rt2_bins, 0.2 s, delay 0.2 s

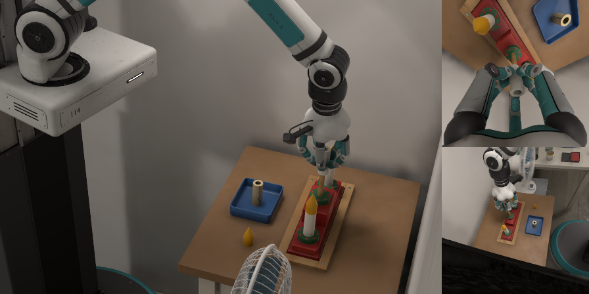R 580 277 181, -2 15 -99, -29 94 15, 19, tips 0 -17 147, 15 -5 146, 11 14 146, -10 14 146, -16 -5 145. Camera 1155 -908 1125, -48 66 -58, 80 59 2

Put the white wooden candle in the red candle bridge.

0 128 128 124 128 128 128 249 128 128 128 128 128 128 128 128 128 128 128 128 128 128 128
